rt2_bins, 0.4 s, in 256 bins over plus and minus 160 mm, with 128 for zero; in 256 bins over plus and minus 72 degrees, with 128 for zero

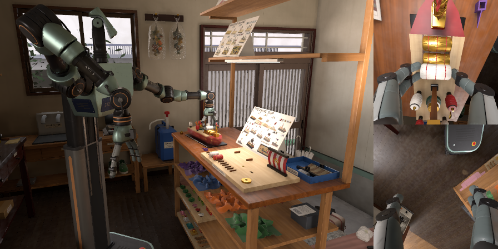R 411 -360 243, 0 0 -100, 0 100 0, 126, tips 0 -75 146, 12 74 147, -12 74 147. L 400 721 118, 0 0 -100, -68 -73 0, 57, tips 0 37 146, 12 -36 147, -12 -36 147. Base. Camera 920 -1077 593, -35 91 -24, 93 36 -1

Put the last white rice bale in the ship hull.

0 128 128 128 128 128 128 0 128 128 128 128 128 128 128 128 128 128 128 128 128 128 128 121 128 130 128 128 127 128 128 127 128 128 128 128
